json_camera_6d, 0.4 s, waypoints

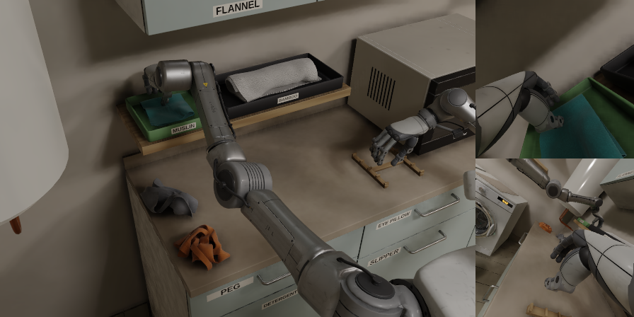R 438 7 1427, -35 81 48, -89 -13 -43, 44, tips 14 21 135, 25 81 135, 7 81 136, -12 82 132. L -224 -185 1424, -16 54 83, 42 80 -44, 30, tips 15 -27 134, 25 -74 135, 7 -74 135, -11 -74 132. Base. Camera 996, -1 -80 -61
{"right": {"position": [0.438, 0.007, 1.427], "rotation": [0.288, 0.579, -0.763, -0.892, -0.128, -0.433], "gripper": 0.044, "thumb": [0.014, 0.021, 0.135], "index": [0.025, 0.081, 0.135], "middle": [0.007, 0.081, 0.136], "ring": [-0.012, 0.082, 0.132]}, "left": {"position": [-0.224, -0.185, 1.424], "rotation": [0.893, -0.276, 0.355, 0.419, 0.796, -0.436], "gripper": 0.030, "thumb": [0.015, -0.027, 0.134], "index": [0.025, -0.074, 0.135], "middle": [0.007, -0.074, 0.135], "ring": [-0.011, -0.074, 0.132]}, "base": [0.000, 0.000, 0.000]}

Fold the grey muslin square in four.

{"right": {"position": [0.438, 0.007, 1.427], "rotation": [0.288, 0.579, -0.763, -0.892, -0.129, -0.434], "gripper": 0.044, "thumb": [0.014, 0.020, 0.135], "index": [0.025, 0.081, 0.135], "middle": [0.007, 0.081, 0.136], "ring": [-0.012, 0.081, 0.132]}, "left": {"position": [-0.220, -0.217, 1.388], "rotation": [0.894, -0.276, 0.353, 0.379, 0.887, -0.265], "gripper": 0.030, "thumb": [0.015, -0.027, 0.134], "index": [0.025, -0.074, 0.135], "middle": [0.007, -0.073, 0.135], "ring": [-0.011, -0.075, 0.131]}, "base": [0.000, 0.000, 0.000]}
